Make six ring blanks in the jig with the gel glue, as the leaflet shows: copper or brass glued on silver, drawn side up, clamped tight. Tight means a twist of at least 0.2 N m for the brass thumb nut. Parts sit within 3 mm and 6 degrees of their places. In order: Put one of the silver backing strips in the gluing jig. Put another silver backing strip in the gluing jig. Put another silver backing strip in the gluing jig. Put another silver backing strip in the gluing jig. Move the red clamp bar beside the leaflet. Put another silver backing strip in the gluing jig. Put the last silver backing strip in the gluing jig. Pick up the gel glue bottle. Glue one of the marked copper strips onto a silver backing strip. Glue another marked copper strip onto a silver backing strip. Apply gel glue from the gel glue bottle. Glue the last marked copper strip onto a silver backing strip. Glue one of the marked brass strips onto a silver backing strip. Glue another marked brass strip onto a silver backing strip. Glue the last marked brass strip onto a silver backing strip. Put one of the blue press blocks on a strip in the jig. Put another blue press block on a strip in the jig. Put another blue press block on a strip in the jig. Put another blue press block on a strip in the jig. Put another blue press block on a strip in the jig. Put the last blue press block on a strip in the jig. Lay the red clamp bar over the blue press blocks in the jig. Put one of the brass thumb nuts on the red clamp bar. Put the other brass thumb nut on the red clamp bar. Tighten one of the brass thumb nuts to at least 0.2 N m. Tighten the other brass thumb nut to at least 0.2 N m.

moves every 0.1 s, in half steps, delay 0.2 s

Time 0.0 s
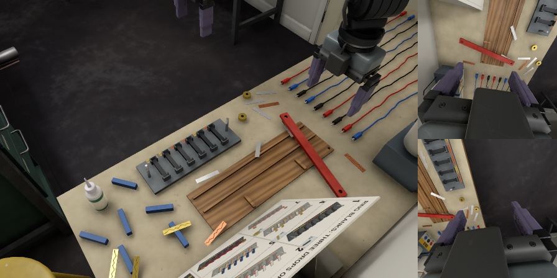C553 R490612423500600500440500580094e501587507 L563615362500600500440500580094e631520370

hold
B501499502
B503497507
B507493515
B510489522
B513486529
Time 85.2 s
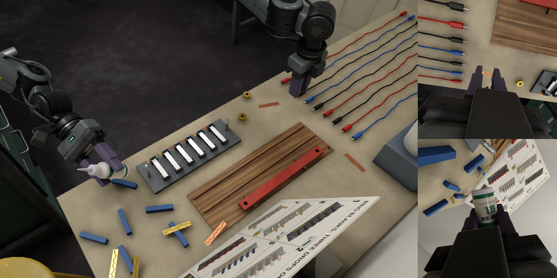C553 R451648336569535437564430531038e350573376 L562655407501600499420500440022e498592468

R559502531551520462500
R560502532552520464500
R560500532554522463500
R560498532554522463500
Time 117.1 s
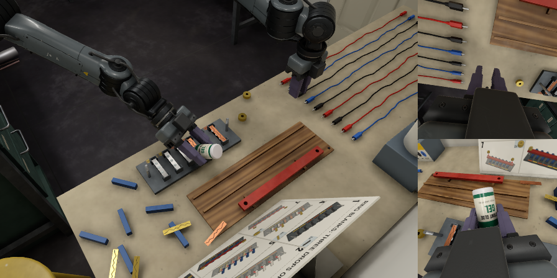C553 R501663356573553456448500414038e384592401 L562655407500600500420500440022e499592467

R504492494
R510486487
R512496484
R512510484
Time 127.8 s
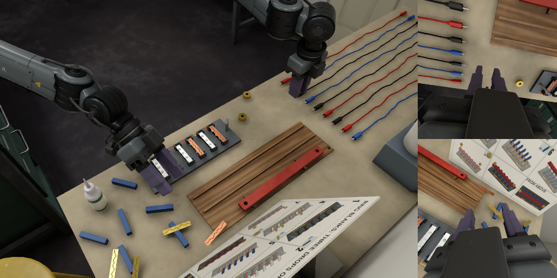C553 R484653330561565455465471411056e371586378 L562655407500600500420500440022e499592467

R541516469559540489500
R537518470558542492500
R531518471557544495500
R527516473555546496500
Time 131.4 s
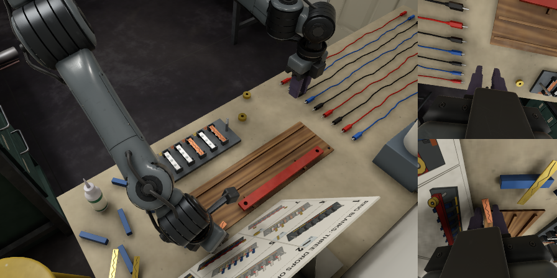C553 R504677313526594522426504568022e441571354 L562655407500600500420500440022e499592467

R500500500500500500478
hold
hold
hold
hold
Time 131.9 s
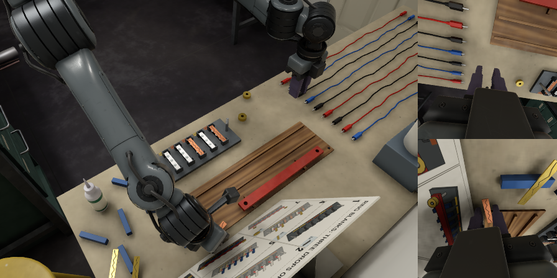C553 R504677313526594522426504568018e441571354 L562655407500600500420500440022e499592467

hold
R500492500
R500478500
R496468511498494501500
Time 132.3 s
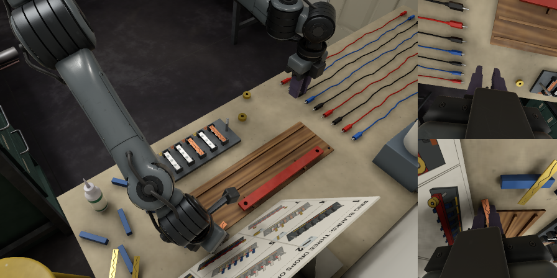C553 R504676313526594522427504568011e441572355 L562655407500600500420500440022e499592467

R493458523494484501500e475546561
R485462541490470502500
R476478559489458505500
R474490570489450505500
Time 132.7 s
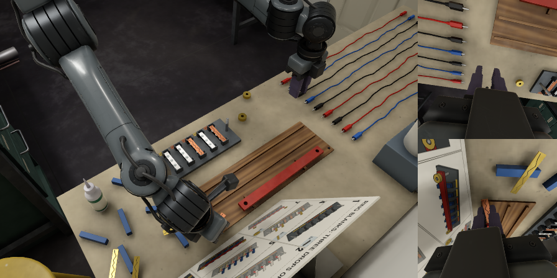C553 R502668318523595521419507558011e435581369 L562655407500600500420500440022e499592467

R473498573487446506500
R472502571489446505500
R471502572492446506500
R472502571492446508500
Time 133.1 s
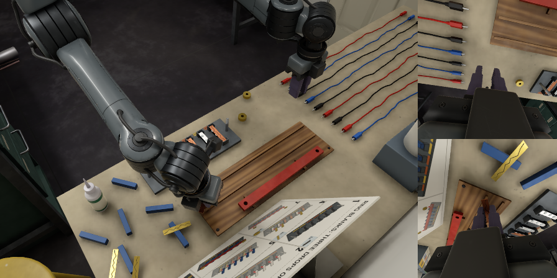C553 R496667333511598518403507521011e427588380 L562655407500600500420500440022e499592467

R472502571494446507500
R472502571497446508500
R472500571497446508500
R475500568499448507500
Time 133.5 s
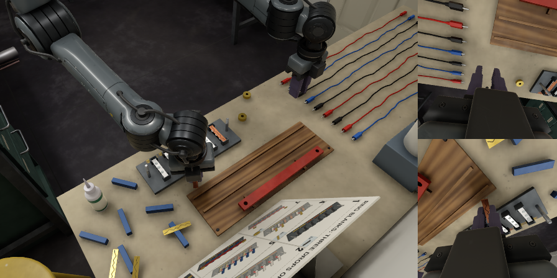C553 R490667349499599515402502479011e419591387 L562655407500600500420500440022e499592467

R476502565500452509500
R480500553501460508500
R485500540502472505500
R492500526502484504500
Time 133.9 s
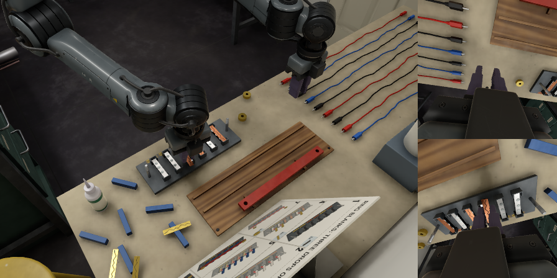C553 R484667363488599511416496446011e414592391 L562655407500600500420500440022e499592467

hold
hold
hold
R502508499507500497500
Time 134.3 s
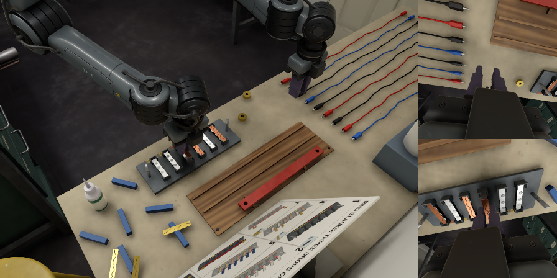C553 R483667366486598511420495440011e414593392 L562655407500600500420500440022e499592467

R503514501513500494500
R503516501511500495500
R503518501
R502518499502500499500
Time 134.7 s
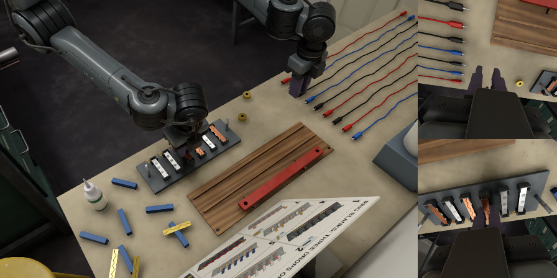C553 R483669366489598518420502440011e416592393 L562655407500600500420500440022e499592467

R499514498
R499508498e501500488
Re502500490
hold
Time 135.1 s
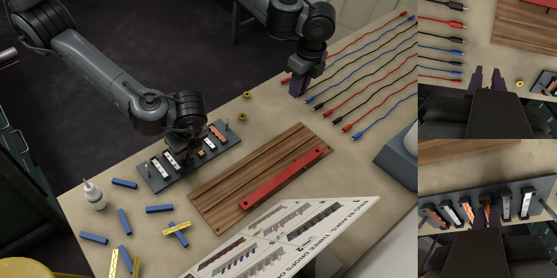C553 R484672366489598519420502440011e416592390 L562655407500600500420500440022e499592467

hold
R500500500
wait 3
R500500500500500500515
R500500500500500500511
hold
hold
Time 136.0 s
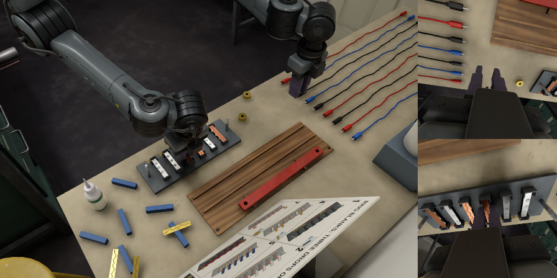C553 R484672366489598519420502440011e416592390 L562655407500600500420500440022e499592467

hold
hold
hold
R499490498
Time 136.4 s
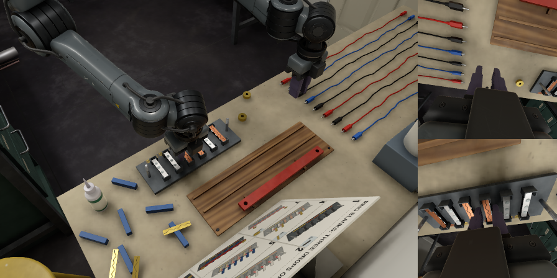C553 R484672366489598519420502440022e416592390 L562655407500600500420500440022e499592467

R498476496
R490466478498504501500
R477462453496510500500
R462474429495516498500
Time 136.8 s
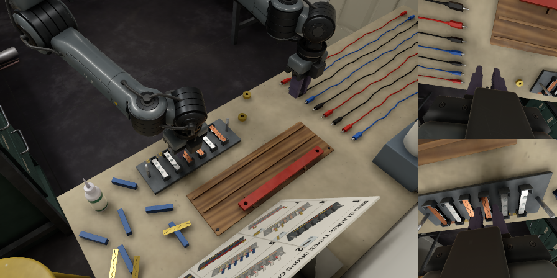C553 R483667364489598518419502441022e417592393 L562655407500600500420500440022e499592467

R456490415493520499500
R454498406491522500500
R454500405490524498500
R453500407492522497500
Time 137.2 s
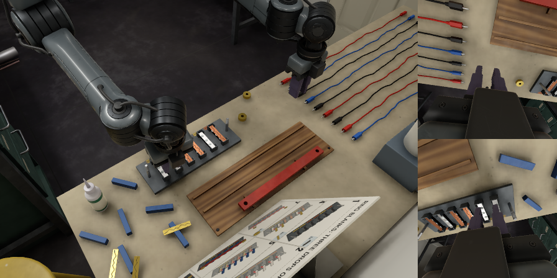C553 R474664346493599515412500453022e414593391 L562655407500600500420500440022e499592467

R453500407493522499500
R452500405491522500500
R453500407490522498500
R451500408490522498500
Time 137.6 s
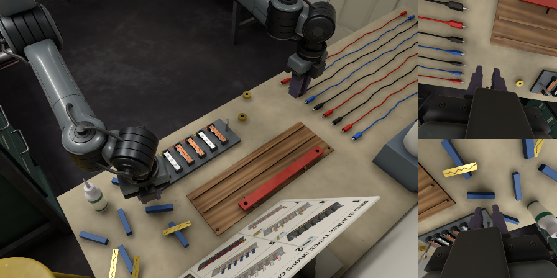C553 R464664325496599510405500469022e410592382 L562655407500600500420500440022e499592467

R453502407490522498500e478488444
R453508409490522498500
R456516415493522499500
R467524436495516498500
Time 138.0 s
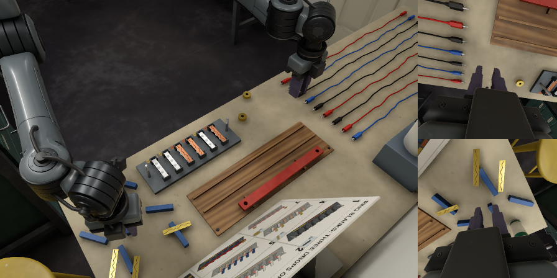C553 R453665304499600503401500486022e405590371 L562655407500600500420500440022e499592467

R481524458495510498500
R489518481496506500500
hold
R500500500500500500500
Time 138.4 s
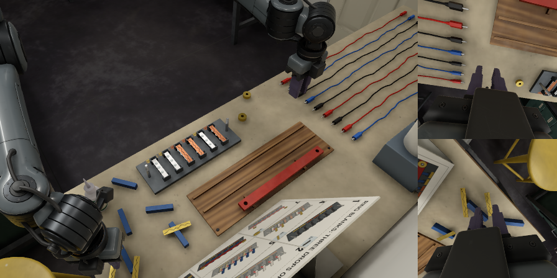C553 R448670294500600500400500495022e403587363 L562655407500600500420500440022e499592467

hold
R500500500500500500496
R500504500
R500508500
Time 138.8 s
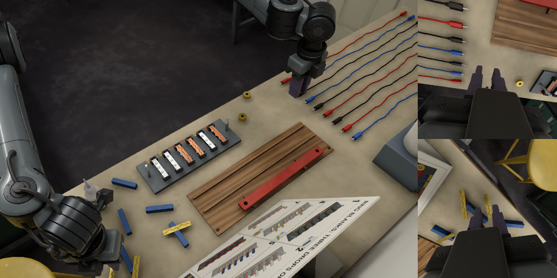C553 R448670294500600500400500495022e403587363 L562655407500600500420500440022e499592467

R500508500
R500508500
R500510500
R500512500
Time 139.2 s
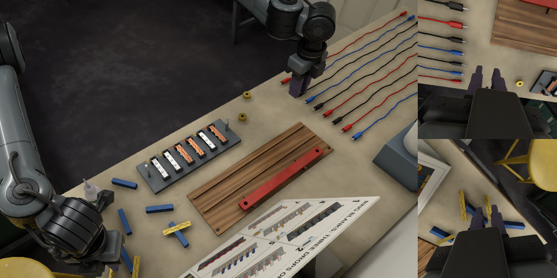C553 R448672294500600500400500495018e403587363 L562655407500600500420500440022e499592467

R500520500
R500526500
R501526502500502500500
R500520500
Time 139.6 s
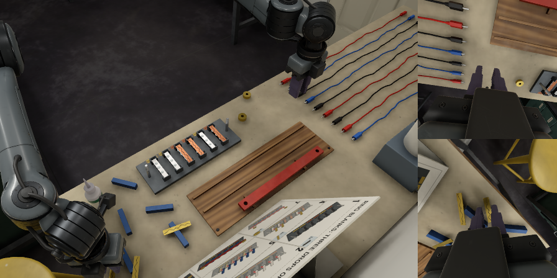C553 R448676294500600500400500495018e403586361 L562655407500600500420500440022e499592467

R500512500
hold
hold
R500502500500500500482
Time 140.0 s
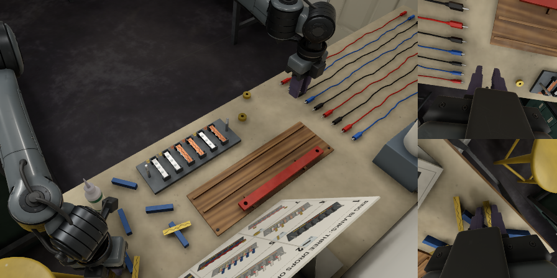C553 R448678294500600500400500496018e404586360 L562655407500600500420500440022e499592467

hold
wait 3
R499502503
hold
R501488502
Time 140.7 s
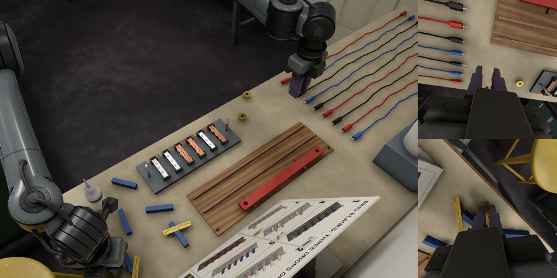C553 R448678294500600500400500496011e404586360 L562655407500600500420500440022e499592467

R502472504
R509452511500496500500
R518442527500492500500
R534458553500486500500
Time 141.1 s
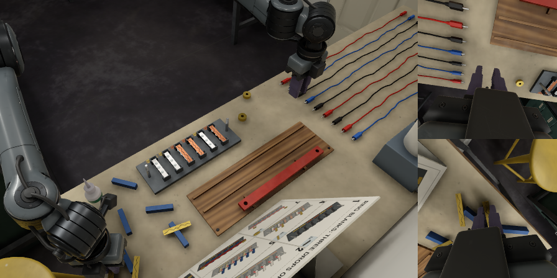C553 R449672295500600500400500495011e403587364 L562655407500600500420500440022e499592467

R550484579501478502500
R560498592501472502500
R562500591502470499500
R561500589502470499500
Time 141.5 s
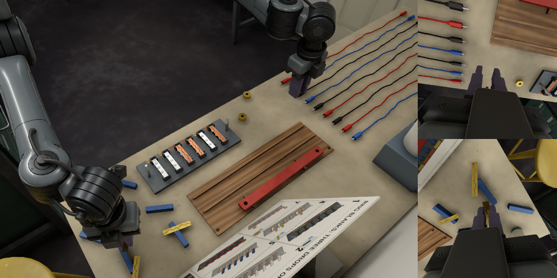C553 R459667311500600499402500479011e403591374 L562655407500600500420500440022e499592467

R559500590500470500500
R560502592500472500500e501504517
R554502592502472499500
R524500590502472499500
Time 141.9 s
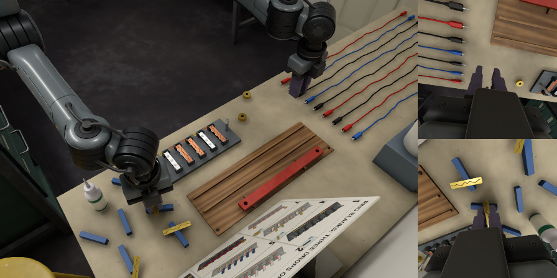C553 R472667331500600499409500458011e403592380 L562655407500600500420500440022e499592467

R488500591500474500500
R470502576500480500500
R471500552502488499500
R483500525
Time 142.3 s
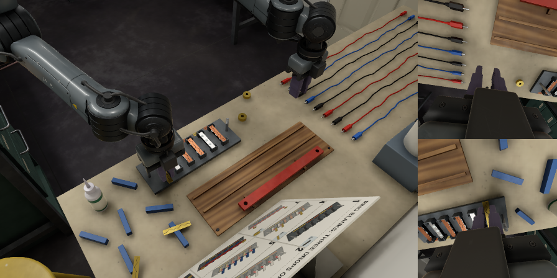C553 R472667350500600499419500441011e396593387 L562655407500600500420500440022e499592467

hold
R500500500
hold
hold
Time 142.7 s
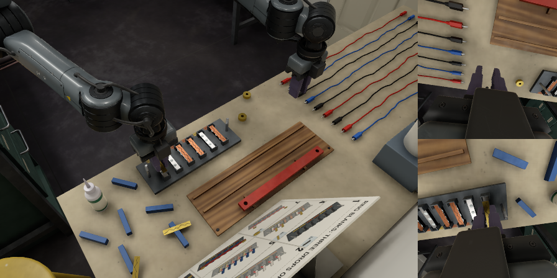C553 R469667353501600500420501440011e394593390 L562655407500600500420500440022e499592467

R500510500
R502520499498500501500
R502520499
R499518498
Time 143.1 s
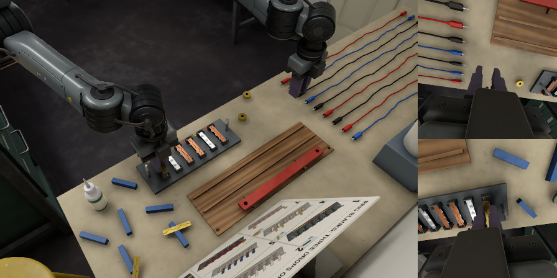C553 R470669354500600500420500440011e393593388 L562655407500600500420500440022e499592467

R498516501
R500514500
R500508500
hold
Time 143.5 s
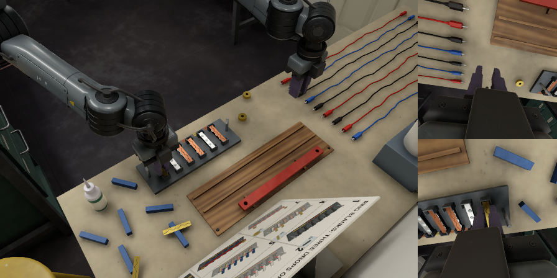C553 R470673353500600499420500440011e392593385 L562655407500600500420500440022e499592467

hold
R500500500500500500514
R500500500500500500511
hold
hold
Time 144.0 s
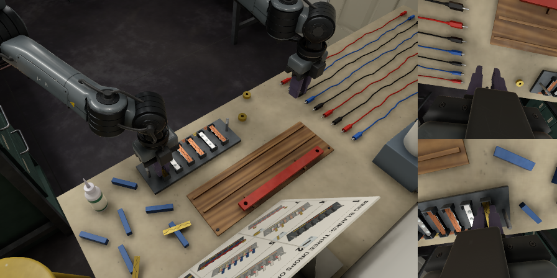C553 R470673353500600499420500440011e392593385 L562655407500600500420500440022e499592467

hold
hold
R500496500
R500482500
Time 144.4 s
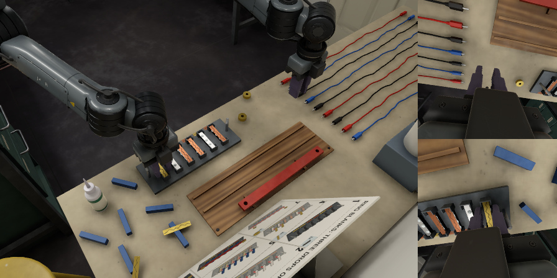C553 R470673353500600499420500440022e392593385 L562655407500600500420500440022e499592467

R503464501500498500500
R503442501501496502500
R502434495499486503500
R506444480495466504500
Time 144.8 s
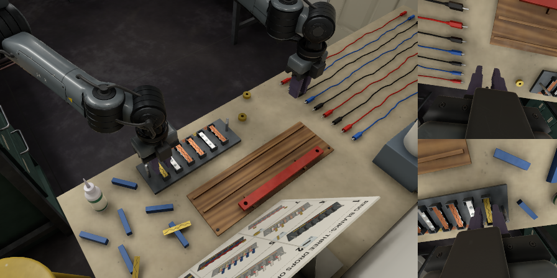C553 R470665353500600500421500439022e394593391 L562655407500600500420500440022e499592467

R514460461494452507500
R521480449495448509500
R524494446495446509500
R523500444495446509500
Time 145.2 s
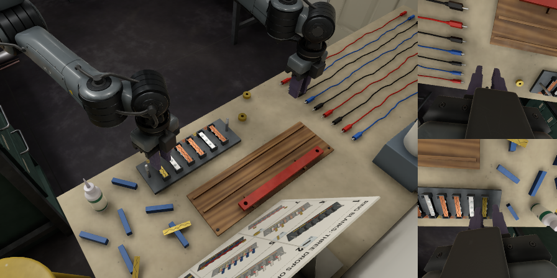C553 R473656346497600495445494417022e402594390 L562655407500600500420500440022e499592467

R523500442496446511500e536484423
R524500441498446510500
R525502443498448510500
R522512446499448512500
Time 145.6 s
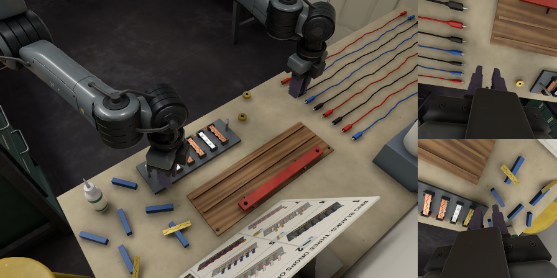C553 R478656333493599490484489402022e410590373 L562655407500600500420500440022e499592467

R522522451499448512500
R518530457499450512500
R513534464500458511500
R511532471501474506500
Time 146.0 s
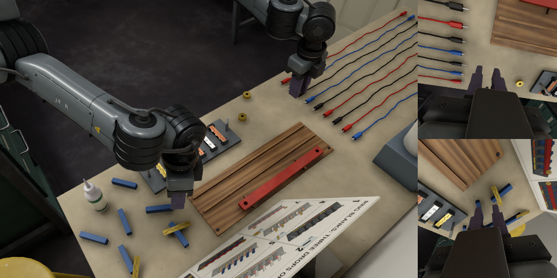C553 R483661323488598485525488404022e416582356 L562655407500600500420500440022e499592467

R510522478499488503500
R504510489
hold
R500500500
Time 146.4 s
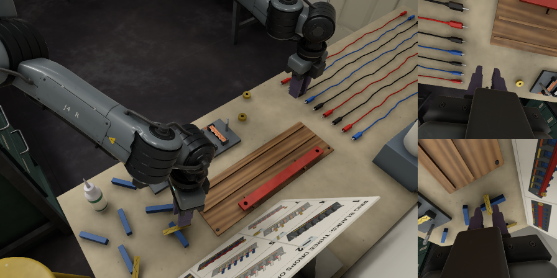C553 R485666318487598483537489408022e420578350 L562655407500600500420500440022e499592467

hold
R497504499
R492516497
R489526494501498497500
R488530492
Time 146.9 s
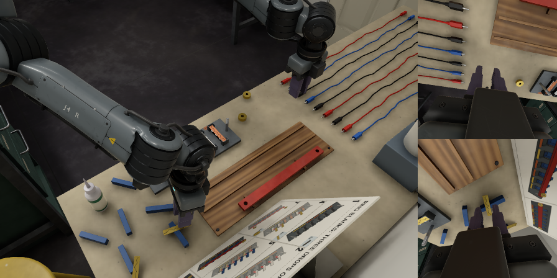C553 R485666318487598483537489408022e419578350 L562655407500600500420500440022e499592467

R490528491
R494524496
R497516499
hold
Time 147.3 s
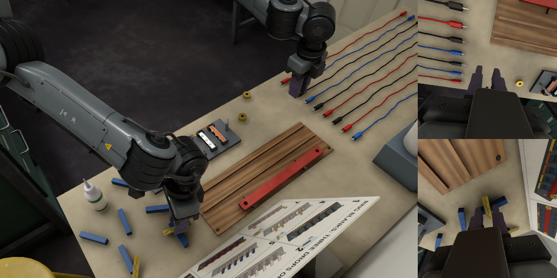C553 R482673316488598483538489408022e419577349 L562655407500600500420500440022e499592467

hold
R500500500500500500478
hold
hold
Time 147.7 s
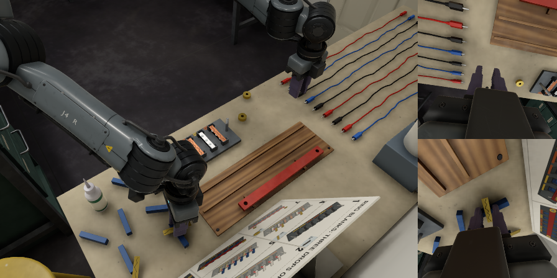C553 R482674316488598483538489408022e419577349 L562655407500600500420500440022e499592467

hold
hold
R501488502
R500474504
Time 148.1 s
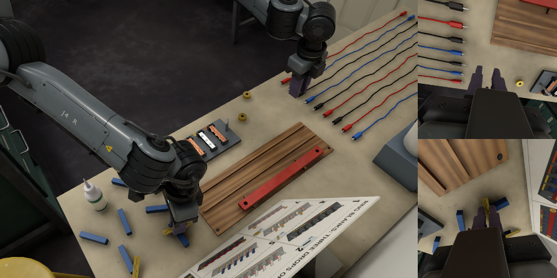C553 R482674316488598483538489408011e419577349 L562655407500600500420500440022e499592467

R498468521501512497500
R494472540503526497500
R492480556505540496500
R492490562506552493500
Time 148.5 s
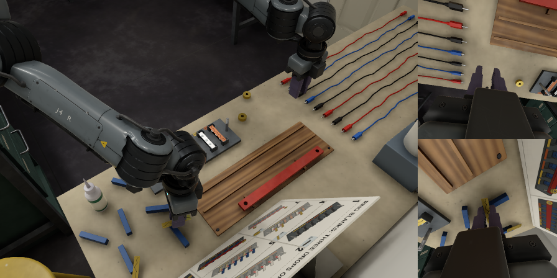C553 R481668320488598485528489405011e415580352 L562655407500600500420500440022e499592467

R491498565507558495500
R490500568507558497500
R492500567507558497500
R492502567507558497500
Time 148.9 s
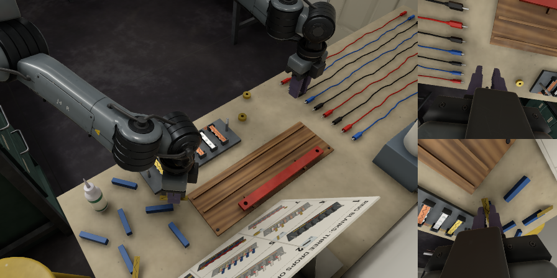C553 R479666335489599495487494401011e412588367 L562655407500600500420500440022e499592467

R491502565506556499500
R493500564507556501500
R493500564507556501500
R492500562506552504500
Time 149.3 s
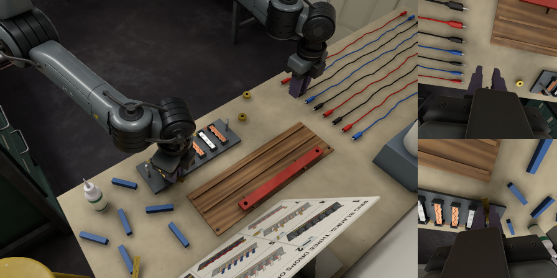C553 R477666349490599506445499416011e411592384 L562655407500600500420500440022e499592467

R494500551506542504500
R496500537503528503500
R497500519501514502500
hold
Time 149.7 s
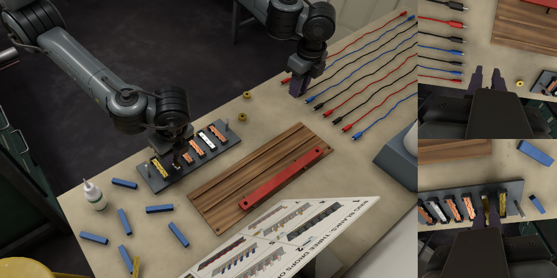C553 R476666360490599513421500438011e409593395 L562655407500600500420500440022e499592467

hold
hold
hold
R501510497500502496500
R501518497501502493500
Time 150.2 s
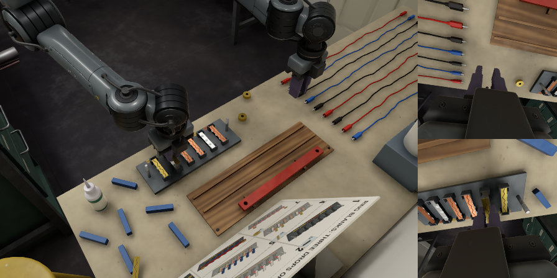C553 R476667361490599513420500439011e409593396 L562655407500600500420500440022e499592467

R499520498501500493500
R502518499
R500516500
R500514500
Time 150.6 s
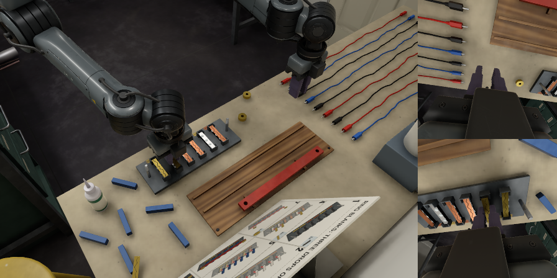C553 R476671361495599514420504440011e407594394 L562655407500600500420500440022e499592467

hold
hold
hold
R500502500500500500514
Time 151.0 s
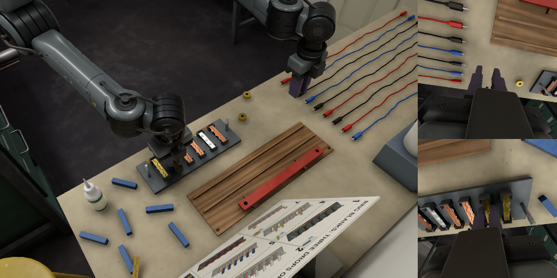C553 R476672361495599514420504440011e406593392 L562655407500600500420500440022e499592467

R500502500500500500511
hold
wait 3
R500490500
R502476499
